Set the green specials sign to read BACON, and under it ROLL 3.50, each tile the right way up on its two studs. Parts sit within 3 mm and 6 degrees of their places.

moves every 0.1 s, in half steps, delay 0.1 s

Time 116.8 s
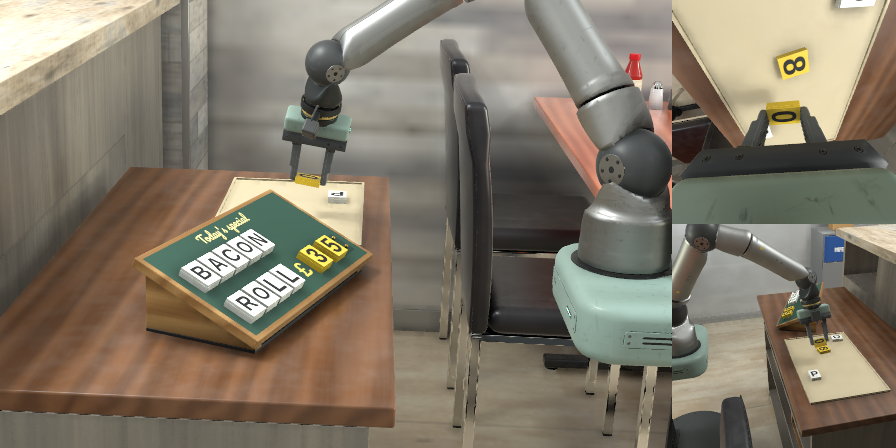C517 R491630729485594530402482507044e577532721

R531472380481516518500e542456445
R529474380490518510500e526462436
R529480380499520504500e510470429
R530484382511522502500e496480427
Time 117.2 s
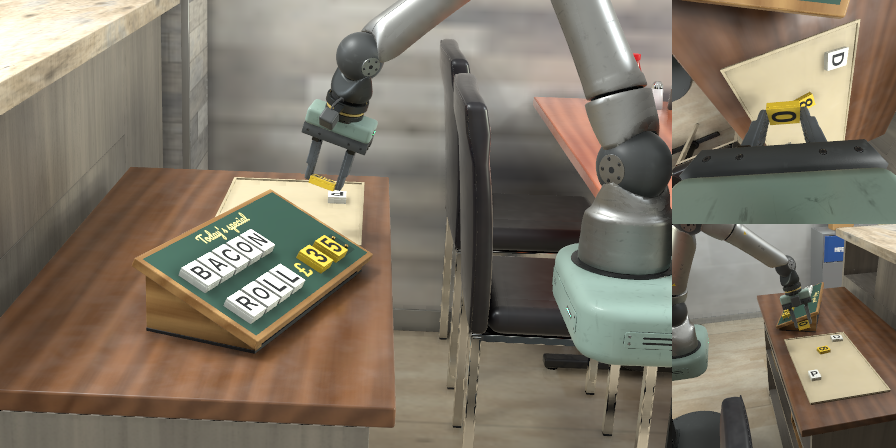C517 R498624703478595524406472522044e587522708

R532488386519522502500e483490432
R530494386523520504500
R527502389522520506500
R522518396516516507500
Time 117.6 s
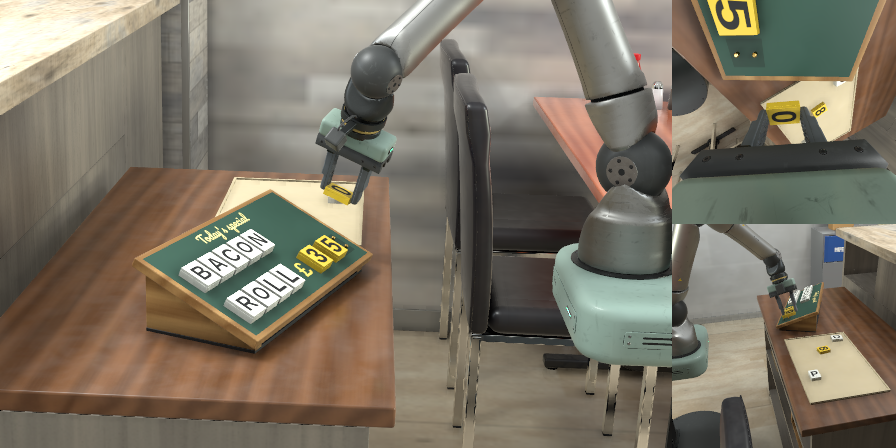C517 R505622677480589540412466532044e583519692

R517530411507510507500
R508534445503506505500
R498532478
R493522497498500500500
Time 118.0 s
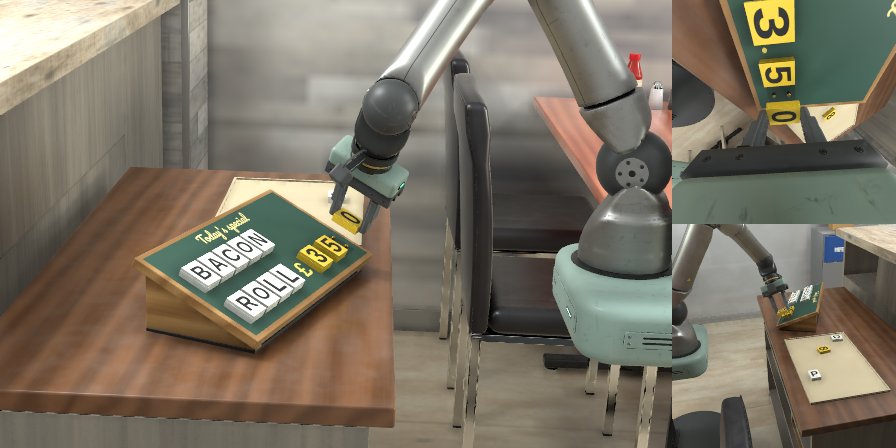C517 R508629661479586547416459536044e573523684

R496512501
hold
R498502500
hold
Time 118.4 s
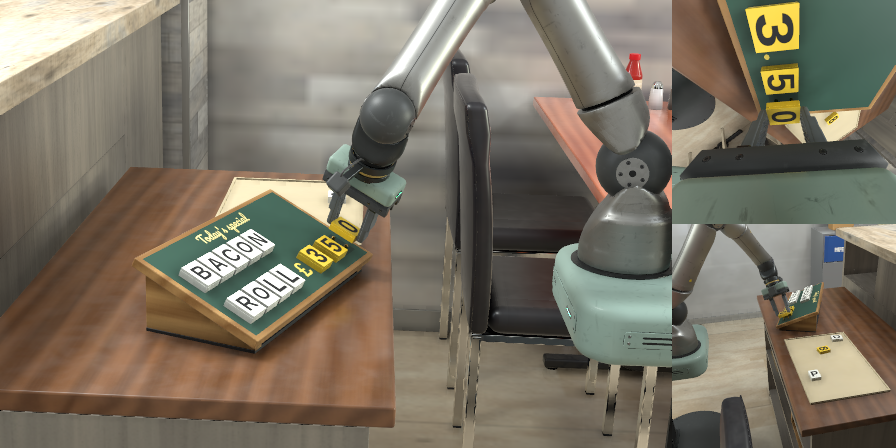C517 R507631662479586547416460536044e570524684

R500500500
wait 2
R498506500
R495514503e483512507
R493516504
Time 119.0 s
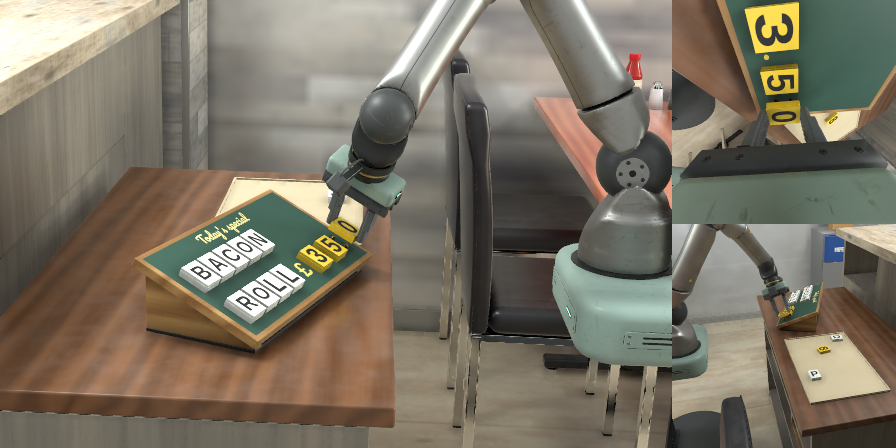C517 R507632662479586546416460536044e570525684

R493516504
R496512501
R496510501
R496508501
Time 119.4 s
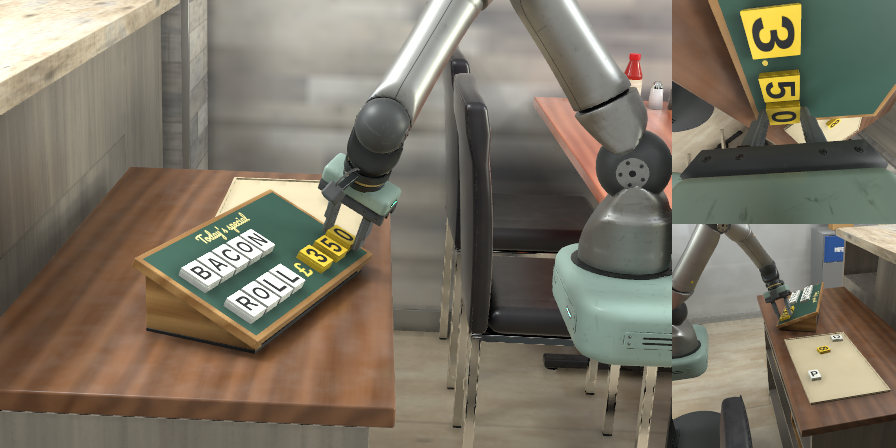C517 R506635662479586546416460537044e567527685

R496506501
hold
hold
R500502502500500500513
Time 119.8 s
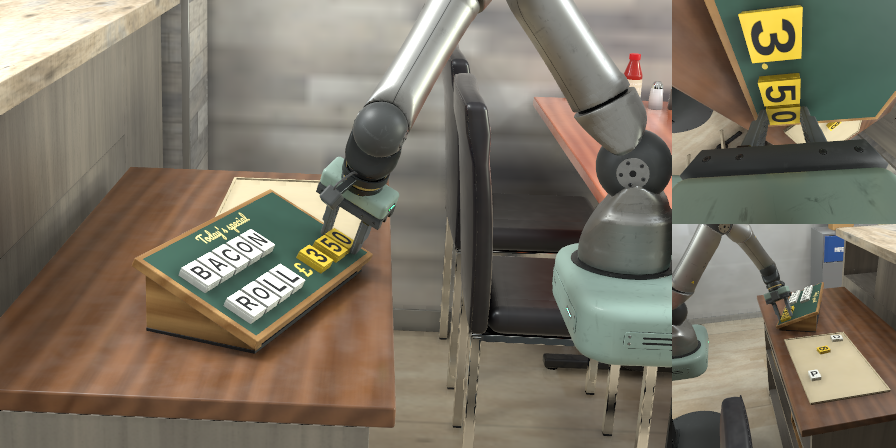C517 R505636662479586547416460536044e566527685

hold
hold
hold
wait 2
R505486497
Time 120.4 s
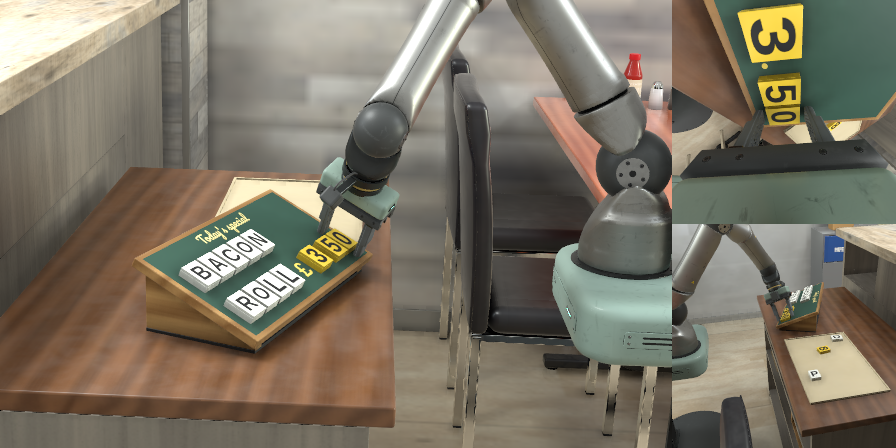C517 R505636663479586547416460536057e566528685

R510472498498500500500
R514454509484498501500
R515440526466496503540
R518434537460494504540e633444511
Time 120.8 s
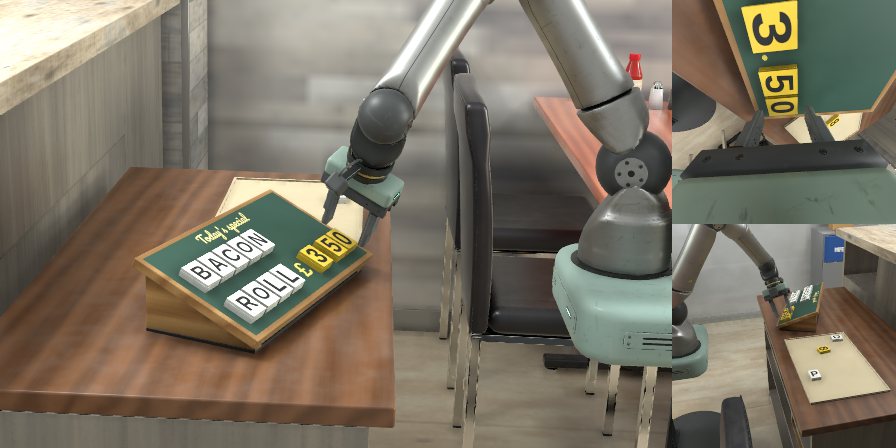C517 R507631663478588542416461538057e573523686

R518438539460494504537e633452480
R516436538460494506513e620464458
R514434542465496507500
R514438540471496506500
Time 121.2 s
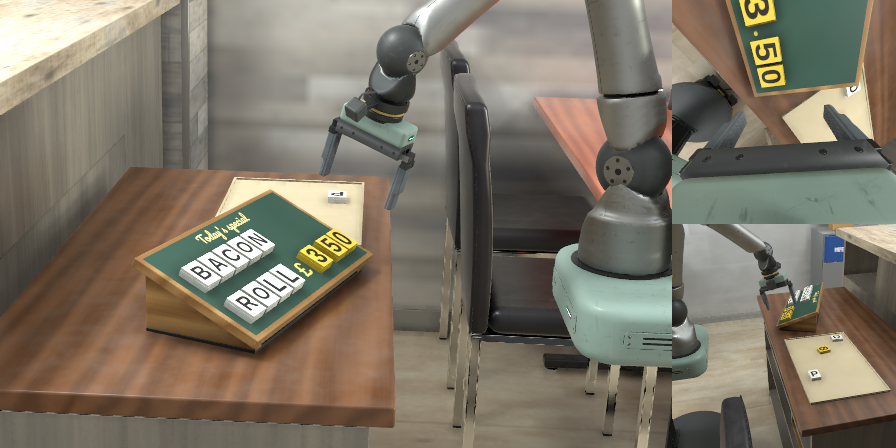C517 R511616672474596513415471545110e601513683

R512452528478496504500
R507470515488496502500
R503486505
hold
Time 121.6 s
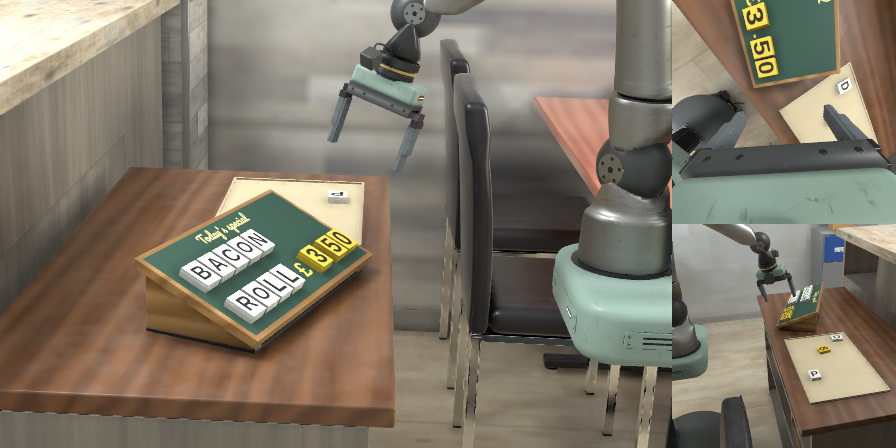C517 R513605678470595496415475547110e613511673

hold
R500502500
hold
hold
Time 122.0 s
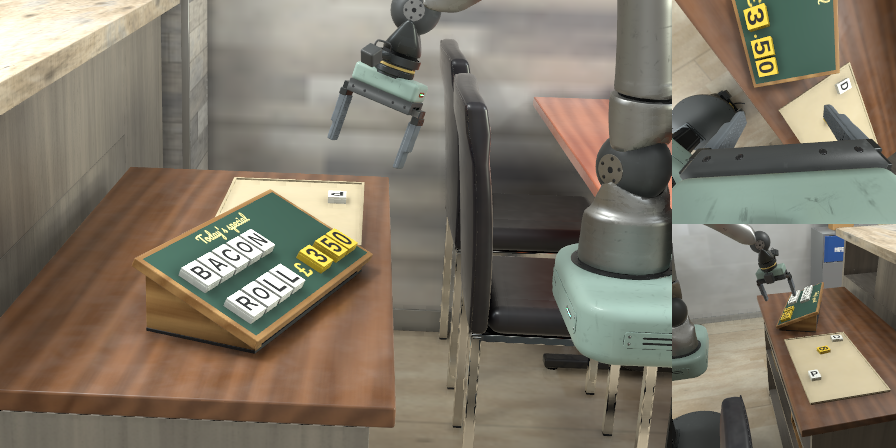C517 R514605678470595496415475547110e613511673

hold
hold
hold
hold
